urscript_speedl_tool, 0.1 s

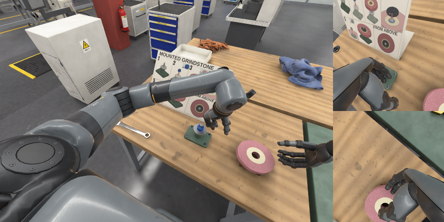R 471 525 256, -75 48 46, 42 88 -24, 46, tips 17 15 124, 26 78 125, 6 78 125, -15 79 121. L 226 489 332, 37 88 -30, 44 -44 -78, 47, tips 16 -15 124, 26 -78 124, 6 -79 125, -13 -40 67. Base. Head 26 49. Camera 1492, 0 75 66, 100 0 0

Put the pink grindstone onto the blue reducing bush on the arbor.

speedl(in_tool([-0.062, 0.031, 0.012, -0.35, -0.19, -0.10]), a=5) # right
rq_move(133) # right
set_thumb([0.000, 0.000, 0.000]) # right
set_index([0.000, 0.000, 0.000]) # right
set_middle([0.000, 0.000, 0.000]) # right
set_ring([0.000, 0.000, 0.000]) # right
speedl(in_tool([0.059, 0.060, 0.153, -0.50, 0.05, -0.50]), a=5) # left
rq_move(131) # left
set_thumb([0.000, 0.000, 0.000]) # left
set_index([0.000, 0.000, 0.000]) # left
set_middle([0.000, 0.000, 0.000]) # left
set_ring([0.000, 0.000, 0.000]) # left
set_base([0.000, 0.000, 0.00])
set_head([0.00, 0.00])
